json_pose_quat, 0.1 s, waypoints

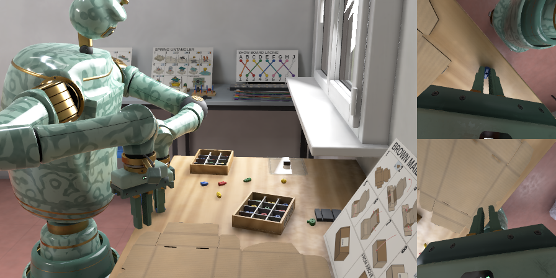R 345 -403 128, 0 0 -100, -70 -71 0, 12. L 317 -97 16, 0 0 -100, -54 84 0, 11. Base. Camera 569 -1267 574, -9 95 -29, 100 9 -1
{"right": {"position": [0.345, -0.403, 0.128], "rotation": [0.001, -0.925, 0.379, 0.002], "gripper": 0.012}, "left": {"position": [0.317, -0.097, 0.016], "rotation": [0.000, -0.284, 0.959, 0.002], "gripper": 0.011}, "base": [0.000, 0.000, 0.000]}

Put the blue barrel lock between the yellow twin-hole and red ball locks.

{"right": {"rotation": [-0.002, -0.926, 0.378, -0.003]}, "left": {"position": [0.317, -0.097, 0.031], "rotation": [0.001, -0.288, 0.958, 0.001], "gripper": 0.009}}
